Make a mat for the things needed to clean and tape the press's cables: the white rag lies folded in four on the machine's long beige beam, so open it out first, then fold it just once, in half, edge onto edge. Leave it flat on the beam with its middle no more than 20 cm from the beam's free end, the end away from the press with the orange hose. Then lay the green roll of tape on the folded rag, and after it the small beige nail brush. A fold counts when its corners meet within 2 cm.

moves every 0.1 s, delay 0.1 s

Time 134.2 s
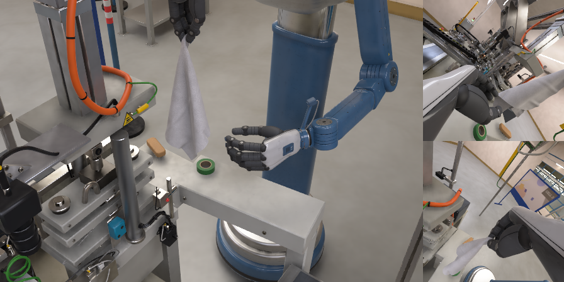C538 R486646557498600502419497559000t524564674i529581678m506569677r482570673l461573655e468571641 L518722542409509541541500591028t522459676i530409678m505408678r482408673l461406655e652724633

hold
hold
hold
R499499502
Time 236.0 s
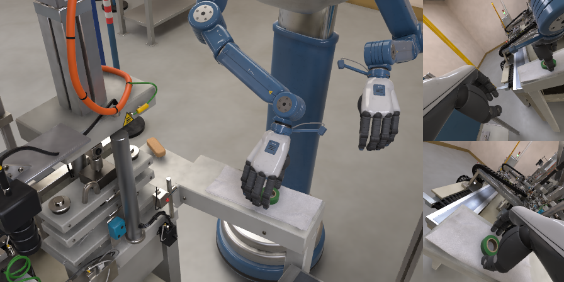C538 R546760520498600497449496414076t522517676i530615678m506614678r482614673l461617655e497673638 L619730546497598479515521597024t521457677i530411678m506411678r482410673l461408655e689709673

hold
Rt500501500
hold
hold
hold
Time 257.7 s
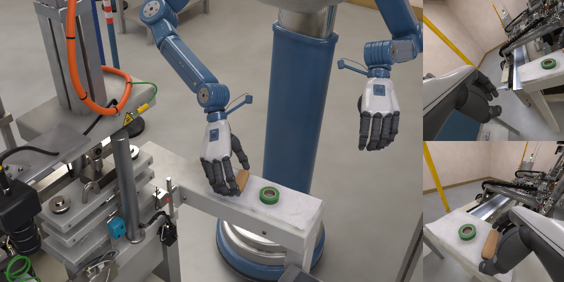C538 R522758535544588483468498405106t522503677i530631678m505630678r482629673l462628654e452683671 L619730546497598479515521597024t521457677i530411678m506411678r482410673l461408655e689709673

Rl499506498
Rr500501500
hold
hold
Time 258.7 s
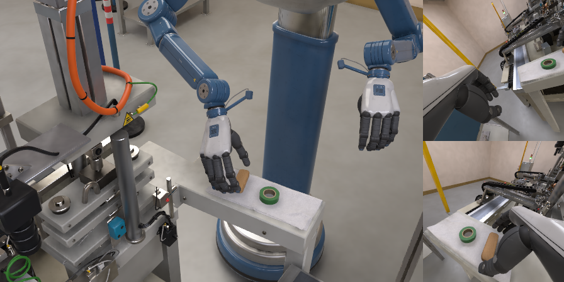C538 R522752535543588483467498406108t521502677i530631678m505631678r482632673l461634653e450681671 L619730546497598479515521597024t521457677i530411678m506411678r482410673l461408655e689709673

R501470510501501507500e493487495
R501472516501501508500e492489498
R502473523500501508500e490490502
R501476530500500508500
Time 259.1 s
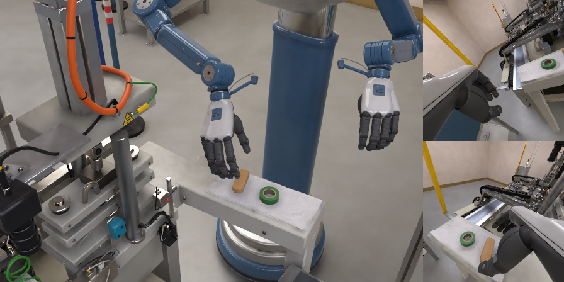C538 R522740538536591482466495406108t522502677i530631678m505631678r482632673l461634652e446676671 L619730546497598479515521597024t521457677i530411678m506411678r482410673l461408655e689709674

R500477536501500508500
R499480542502500507500
R499482546502500507500e484493514
R499484550502500507500e484493516
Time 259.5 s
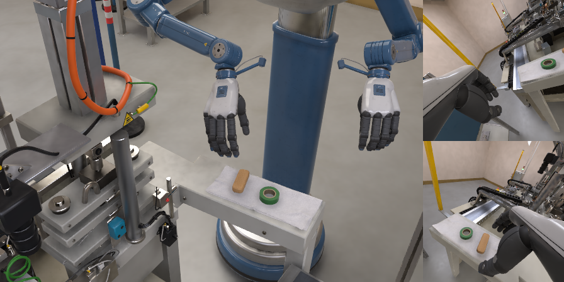C538 R522730552526595481465491407108t522502677i530631678m505631678r482632673l461634652e440674676 L619730546497598479515521597024t521457677i530411678m506411678r482410673l461408655e689709674

R499485553502500506500e484493517
R499487555502500506500e484495519
R499488556502500506500e486496519
R499490555502500505500e488497519
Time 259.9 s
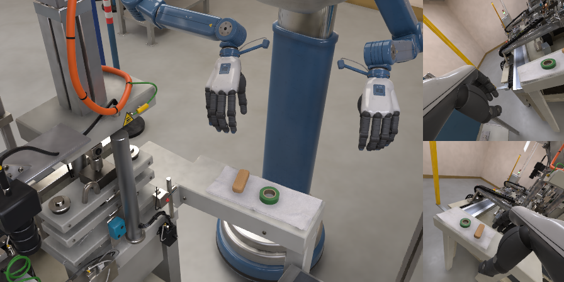C538 R521724573517597480464487408108t522502677i530631678m505631678r482632673l461634652e433673685 L619730546497598479515521597024t521457677i530411678m506411678r482410673l461408655e689709673

R499491553502500505500e489497519
R499493547502500504500e491498516
R499494539502500504500e493498512
R499498524
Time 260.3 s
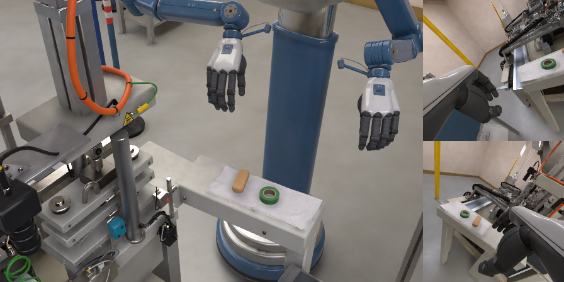C538 R520720594510597480464485408108t522502677i530631678m505631678r482632673l461634652e428672694 L619729546497598479515521597024t521457677i530411678m506411678r482410673l461408655e689709673

hold
hold
hold
hold
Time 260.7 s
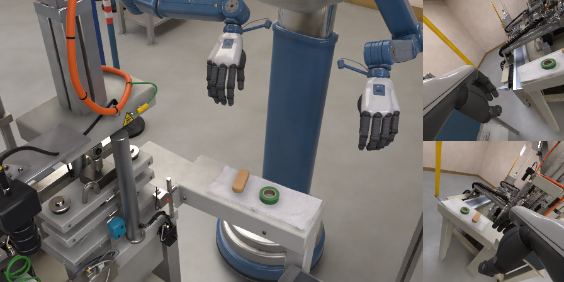C538 R520720599508598481464485408108t522502677i530631678m505631678r482632673l461634652e428672696 L619730546497598479515521597024t521457677i530411678m506411678r482410673l461408655e689709673

hold
hold
R500500504
R500500503
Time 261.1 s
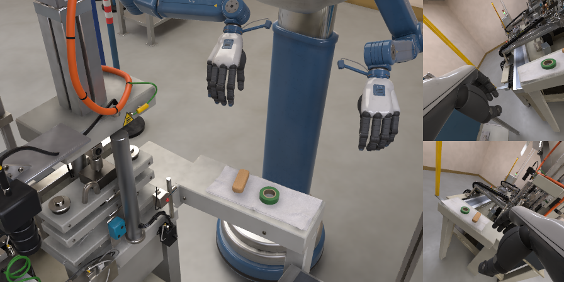C538 R520720599508598482464486408108t522502677i530631678m505631678r482632673l461634652e428672696 L619730546497598479515521597024t521457677i530411678m506411678r482410673l461408655e689709673

hold
hold
hold
hold
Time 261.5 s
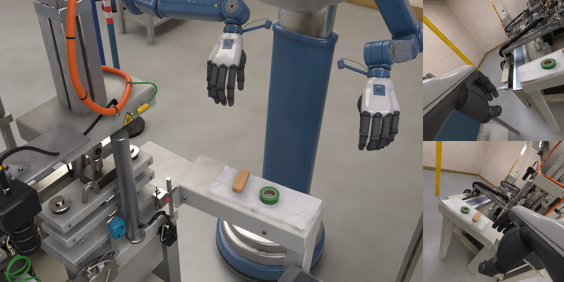C538 R520720600508598482464486408108t522502677i530631678m505631678r482632673l461634652e428672696 L619730546497598479515521597024t521457677i530411678m506411678r482410673l461408655e689709673

hold
hold
hold
hold
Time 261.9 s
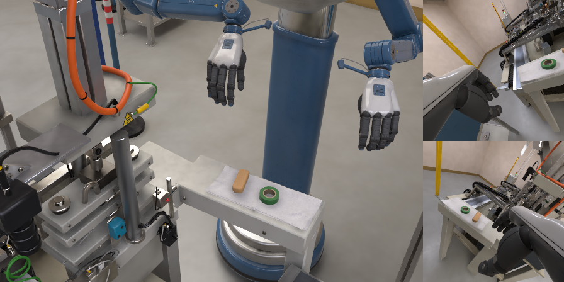C538 R520720599508598482464486408108t522502677i530631678m505631678r482632673l461634652e428672696 L619730546497598479515521597024t521457677i530411678m506411678r482410673l461408655e689709673

done
